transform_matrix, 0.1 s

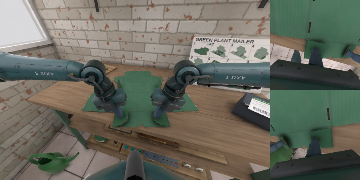R 357 -95 27, -1 26 -97, 0 -97 -26, 0. L 358 65 27, 1 -26 -97, -2 -97 26, 0. Base. Head 0 38. Camera 116 0 351, 79 0 -62, 0 -100 0
right matrix: 1.000 -0.003 -0.007 0.357 -0.001 -0.965 0.262 -0.095 -0.007 -0.262 -0.965 0.027; gripper: 0.000
left matrix: 1.000 -0.015 0.007 0.358 -0.013 -0.966 -0.259 0.065 0.011 0.259 -0.966 0.027; gripper: 0.000
base: 0.000 0.000 0.000
head: -0.002 0.663

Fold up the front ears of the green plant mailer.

right matrix: 1.000 -0.003 -0.006 0.358 -0.002 -0.988 0.156 -0.119 -0.006 -0.156 -0.988 0.068
left matrix: 1.000 -0.015 0.010 0.360 -0.014 -0.988 -0.153 0.089 0.012 0.153 -0.988 0.069
